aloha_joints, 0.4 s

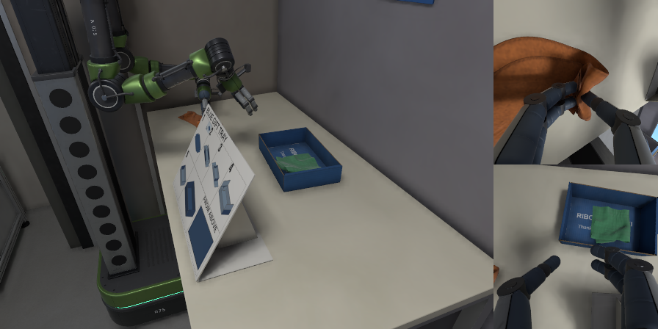R joints 15 -12 123 44 -99 66, 462 -224 201, 50 0 -87, 16 -98 9, 42, tips 0 -30 145, 12 29 147, -12 29 146. L joints 1 -8 88 67 -97 76, 363 62 50, -9 -47 -88, -16 -86 48, 4, tips 0 16 146, 12 -6 148, -12 -5 147. Torso joints 747. Base. Camera 156 -1223 625, 24 81 -53, 95 -30 -4
[0.026, -0.148, 1.534, 1.164, -1.692, 1.321, 0.03, 0.000, 0.016, 0.146, 0.012, -0.006, 0.148, -0.012, -0.005, 0.147, 0.255, -0.214, 2.151, 0.766, -1.724, 1.156, 0.33, 0.000, -0.030, 0.145, 0.012, 0.029, 0.147, -0.012, 0.029, 0.146, 0.747, 0.000, 0.000, 0.000]

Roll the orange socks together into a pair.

[0.177, -0.146, 1.399, 1.305, -1.711, 1.209, 0.00, 0.000, -0.001, 0.139, 0.012, 0.008, 0.141, -0.012, 0.007, 0.141, 0.254, -0.214, 2.150, 0.766, -1.724, 1.156, 0.34, 0.000, -0.031, 0.146, 0.012, 0.029, 0.147, -0.012, 0.030, 0.147, 0.747, 0.000, 0.000, 0.000]
